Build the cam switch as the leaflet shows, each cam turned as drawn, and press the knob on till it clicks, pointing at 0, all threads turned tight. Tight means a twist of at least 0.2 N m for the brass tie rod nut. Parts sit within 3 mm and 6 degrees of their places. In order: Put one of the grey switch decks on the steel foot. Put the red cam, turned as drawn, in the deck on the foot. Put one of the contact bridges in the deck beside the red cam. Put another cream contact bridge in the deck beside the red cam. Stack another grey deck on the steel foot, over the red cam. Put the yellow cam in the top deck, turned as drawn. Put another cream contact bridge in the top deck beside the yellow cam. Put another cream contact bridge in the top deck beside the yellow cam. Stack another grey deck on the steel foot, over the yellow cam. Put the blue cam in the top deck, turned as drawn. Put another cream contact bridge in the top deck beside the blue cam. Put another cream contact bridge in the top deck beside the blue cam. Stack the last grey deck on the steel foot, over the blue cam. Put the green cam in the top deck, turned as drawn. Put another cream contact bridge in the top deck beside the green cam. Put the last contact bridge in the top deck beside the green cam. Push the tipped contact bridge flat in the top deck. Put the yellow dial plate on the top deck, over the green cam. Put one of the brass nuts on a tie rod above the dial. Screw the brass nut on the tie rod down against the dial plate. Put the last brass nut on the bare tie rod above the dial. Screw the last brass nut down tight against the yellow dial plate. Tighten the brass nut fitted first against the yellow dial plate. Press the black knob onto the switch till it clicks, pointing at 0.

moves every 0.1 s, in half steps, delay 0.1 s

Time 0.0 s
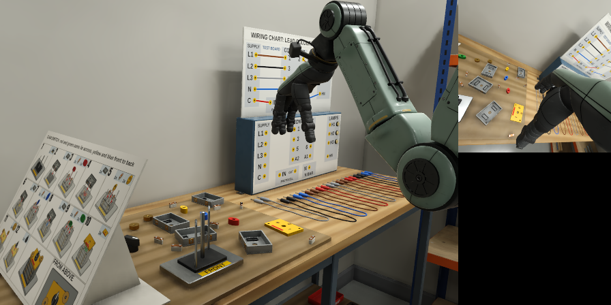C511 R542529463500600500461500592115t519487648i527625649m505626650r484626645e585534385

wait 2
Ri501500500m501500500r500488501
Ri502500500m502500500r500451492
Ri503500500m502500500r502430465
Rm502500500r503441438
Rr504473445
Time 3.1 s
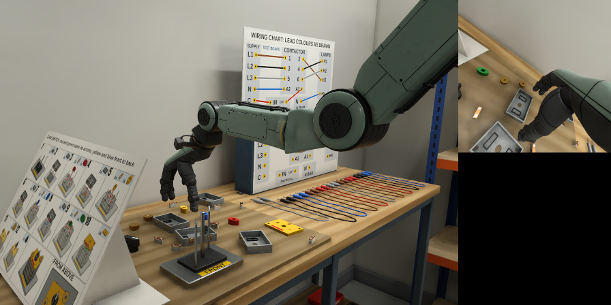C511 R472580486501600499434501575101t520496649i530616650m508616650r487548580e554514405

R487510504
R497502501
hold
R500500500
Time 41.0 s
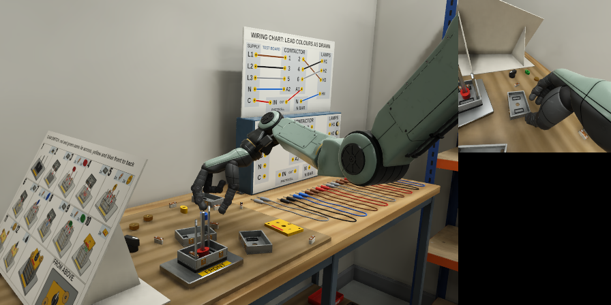C511 R495580478485594468402489516031t519531649i531581650m508582650r487549580e571534417

R503538529503498499500
R502526514503498499500
R500510504
R500502500
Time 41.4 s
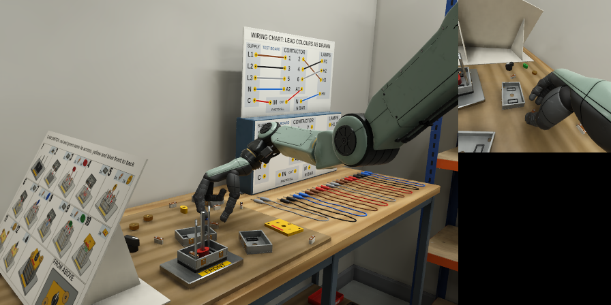C511 R496587484485594468402489514031t519531649i531581650m508582650r487549580e570527424

hold
hold
R500506500
R502514501
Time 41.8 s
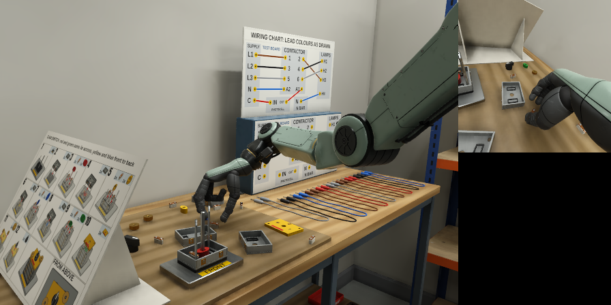C511 R496588484485594469402489514031t519531649i531581650m508582650r487549580e570527424

R502518501
R500518500
R500512500
hold
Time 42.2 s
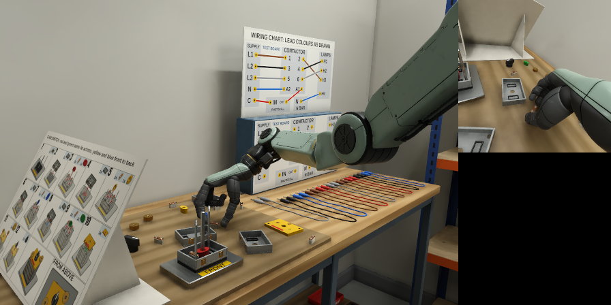C511 R496591484485594469402489514031t519531649i531581650m508582650r487549580e569526425

hold
R500500500t500504500i500498500m500498500
Rt500506500i500495500m500495500
Rm500495500
Rt500501500i500498500m500498500
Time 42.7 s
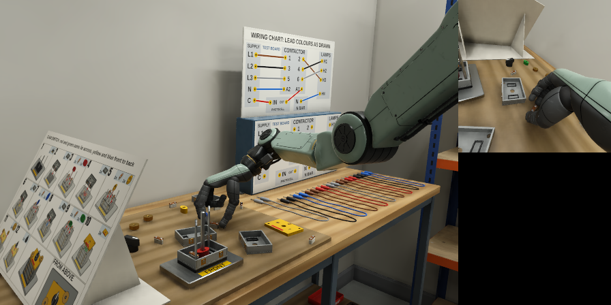C511 R496592484485594469402489514024t519535649i531578650m508578650r487549580e569526425

Rt500503499i500499500m500499499r500500499
Rr500500498
hold
Rm500498500r500500498
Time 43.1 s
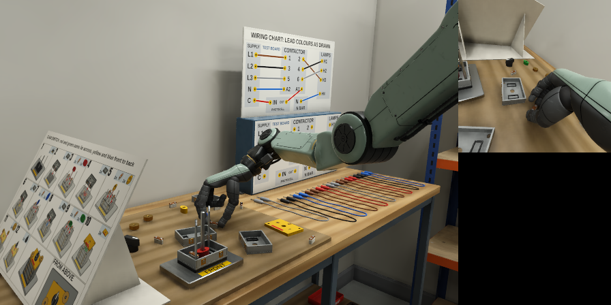C511 R496592484485594469402489514020t520538648i531576650m508577649r487549578e569526425

R500498500
R500490500
R500480500
R500474500
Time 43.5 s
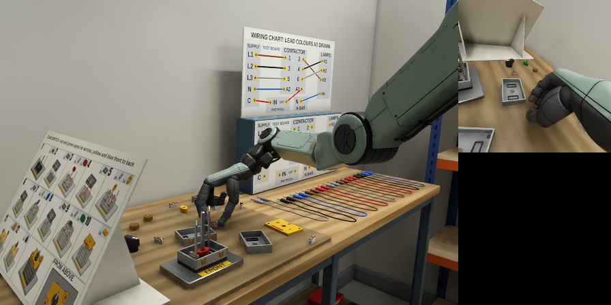C511 R496590484485594469402489514020t520538648i531576650m508577650r487549577e569526425

R501476498
R500486500
R500496500
hold
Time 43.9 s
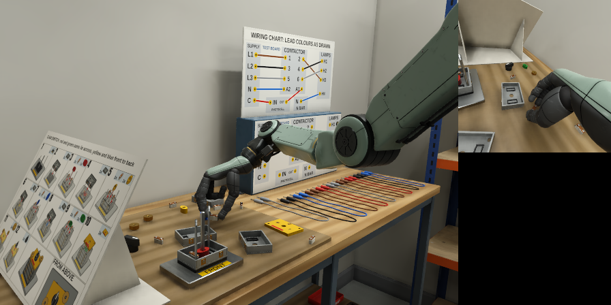C511 R496586484485594469402489514020t520538648i531576650m508577650r487549577e570527424

hold
R501484494
R501466485500502500500
R499458470500506500500
R500456460500510500500
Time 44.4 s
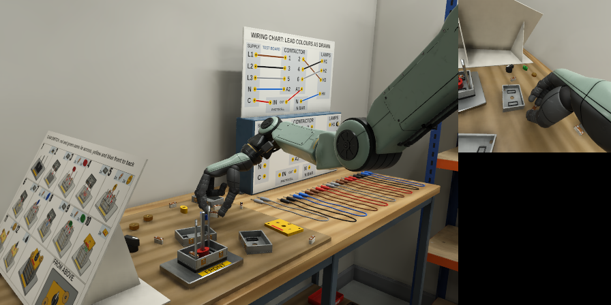C511 R496583482485594469402489515020t520538648i531576650m508577650r487549577e570530422

R500456453500510500500
R499458445500512500500
R499460441498514499500
R502458436497514501500
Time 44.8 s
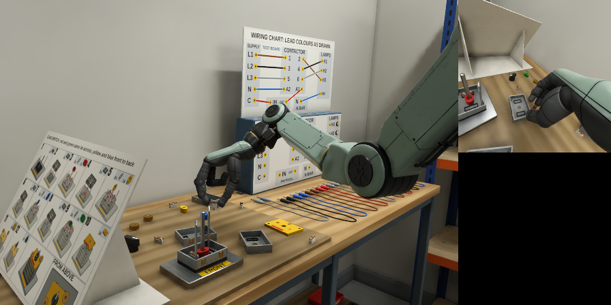C511 R496573473482594472403489523020t520538648i531576650m508577650r487549577e573540411

R501456428497514501500
R500456421498516499500
R500456412498518499500
R500460408500520500500
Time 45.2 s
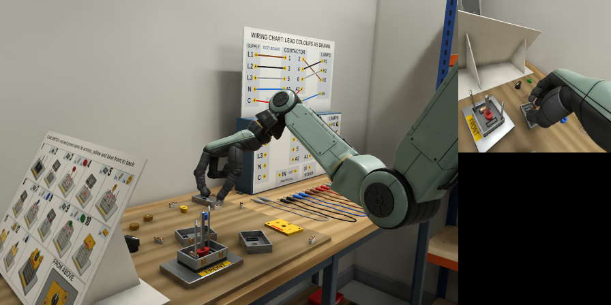C511 R496562455479594474407489536020t520538648i531576650m508577650r487549577e578550394

R500470408500520500500
R500484417497518501500
R500506444497512501500
R499522470
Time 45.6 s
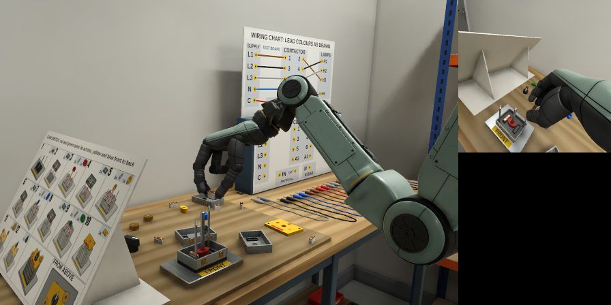C511 R496557436474594477414488549020t520538648i531576650m508577650r487549577e582555379

R500518491498500499500
hold
hold
R500500500
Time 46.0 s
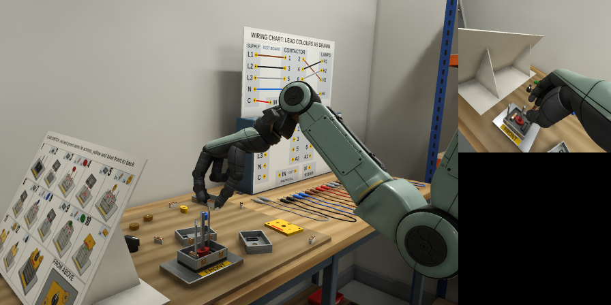C511 R497560434475594477414489550020t520538648i531576650m508577650r487549577e583556378

R498502499
R496514500499500502500
R496526500498500504500
R497542501
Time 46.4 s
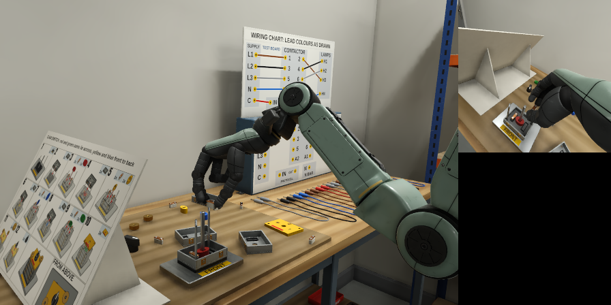C511 R496561434474594477414489550020t520538648i531576650m508577650r487549577e583556377

R500556500
R501562498
R500562500
R500554500
